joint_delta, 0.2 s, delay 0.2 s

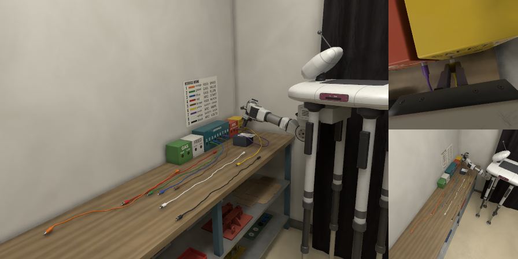R joints -12 104 99 64 97 79 -69, 936 -189 63, 40 12 -91, 27 -96 0, 13. Torso joints 558. Base. Camera -655 1452 668, 79 -56 -26, -59 -80 -7

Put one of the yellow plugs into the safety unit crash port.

R511494501466500495523487 B500500500
